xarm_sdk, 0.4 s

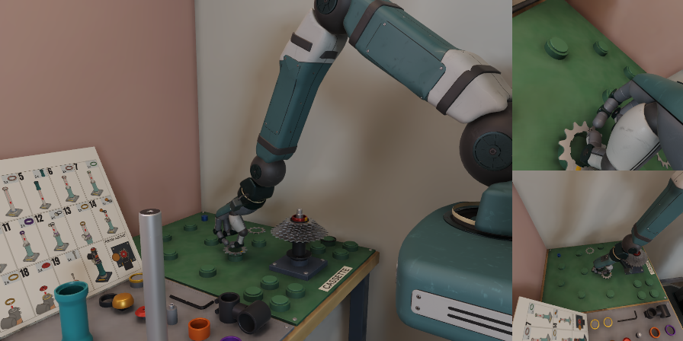R 615 -93 19, 0 0 -100, 98 -19 0, 1, tips 18 35 107, 20 56 107, 6 45 63. Base. Camera 4 632 405, 58 -79 -20, -81 -59 -1
arm.set_servo_cartesian([614.9, -92.9, 18.7, 180.0, 0.2, 79.2])
arm.set_gripper_position(6)
arm.move_thumb(18.0, 34.9, 106.5)
arm.move_index(19.9, 56.2, 107.4)
arm.move_middle(6.3, 44.9, 62.7)
base.move(0.0, 0.0, 0.0)

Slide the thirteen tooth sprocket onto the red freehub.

arm.set_servo_cartesian([614.9, -92.9, 15.6, 180.0, 0.1, 79.2])
arm.set_gripper_position(0)
arm.move_thumb(18.3, 43.3, 101.8)
arm.move_index(20.6, 49.1, 104.1)
arm.move_middle(6.3, 44.5, 62.7)
